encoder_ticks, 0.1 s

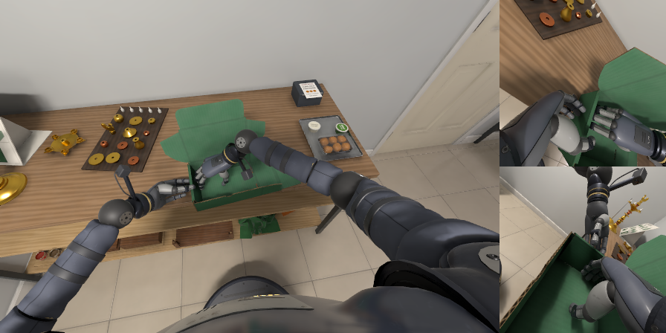R joints 44 14 -61 70 80 -59 -59, 506 51 821, 1 12 -99, -6 99 11, 60, tips 16 13 124, 21 91 126, 4 85 125, -12 93 122, -27 93 108. L joints 1 39 -26 109 48 -40 98, 485 130 875, 21 -93 -30, -70 -36 62, 50, tips 15 -15 125, 21 -79 125, 4 -79 125, -12 -80 122, -28 -82 109. Torso joints 760. Base. Head -10 55. Camera 117 -11 1461, 57 -10 -82, -17 -98 0
2550,2204,1357,2844,2955,1375,1377,60,16,13,124,21,91,126,4,85,125,-12,93,122,-27,93,108,2064,2496,1751,3288,2592,1596,3160,50,15,-15,125,21,-79,125,4,-79,125,-12,-80,122,-28,-82,109,760,0,0,2048,1935,2675

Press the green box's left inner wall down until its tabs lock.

2544,2189,1354,2808,2961,1378,1350,85,15,-6,124,21,99,125,4,99,125,-12,101,122,-28,100,105,2082,2486,1738,3275,2605,1594,3148,48,15,-14,125,22,-76,125,4,-79,125,-12,-80,122,-28,-82,109,759,0,0,2048,1935,2675
